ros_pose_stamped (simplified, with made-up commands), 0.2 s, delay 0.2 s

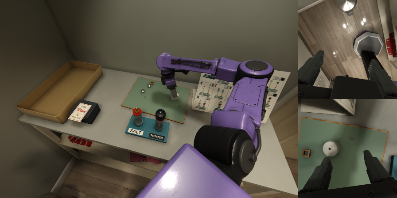R 392 -522 134, -24 -24 -94, -74 67 1, 65. L 364 434 458, 0 0 -100, 0 -100 0, 94. Base. Head -43 50. Camera 106 -53 681, 47 -44 -76, -69 -73 0
right_pose: {position: {x: 0.3922, y: -0.5215, z: 0.1343}, orientation: {x: 0.402, y: -0.899, z: 0.064, w: 0.161}}
right_gripper: {position: 0.0649}
left_pose: {position: {x: 0.3636, y: 0.4336, z: 0.4580}, orientation: {x: 1.000, y: 0.000, z: 0.000, w: 0.000}}
left_gripper: {position: 0.0940}
base: {forward: 0.0000, left: 0.0000, turn_left: 0.000}
head: {pan: -0.755, tilt: 0.864}

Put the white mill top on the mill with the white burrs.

right_pose: {position: {x: 0.4125, y: -0.5774, z: 0.0840}, orientation: {x: 0.404, y: -0.898, z: 0.071, w: 0.157}}
left_pose: {position: {x: 0.3637, y: 0.4340, z: 0.4577}, orientation: {x: 1.000, y: 0.000, z: 0.000, w: 0.000}}
base: {forward: -0.0001, left: 0.0000, turn_left: 0.000}
